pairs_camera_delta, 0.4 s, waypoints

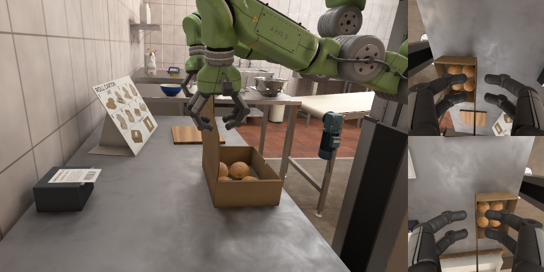R -13 -132 928, 6 99 14, 99 -7 11, 28, tips 18 -22 130, 18 22 131, -18 22 130, -18 -22 130. L 31 -21 607, 0 86 51, -99 7 -11, 27, tips 19 21 130, 18 -22 131, -18 -23 131, -18 23 131. Base. Camera 404, 5 -94 -33

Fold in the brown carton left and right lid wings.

R: position x=+4 y=+51 z=+3 rotation rx=+5.1 ry=-0.8 rz=+0.9 grip=-10 thumb thumb_x=+0 thumb_y=+4 thumb_z=+0 index index_x=+0 index_y=-8 index_z=+0 middle middle_x=+0 middle_y=-8 middle_z=+0 ring ring_x=+0 ring_y=+8 ring_z=+0 | L: position x=+2 y=+42 z=+26 rotation rx=-5.1 ry=+0.0 rz=+0.0 grip=-10 thumb thumb_x=+0 thumb_y=-3 thumb_z=+0 index index_x=+0 index_y=+8 index_z=+0 middle middle_x=+0 middle_y=+8 middle_z=+0 ring ring_x=+0 ring_y=-8 ring_z=+0
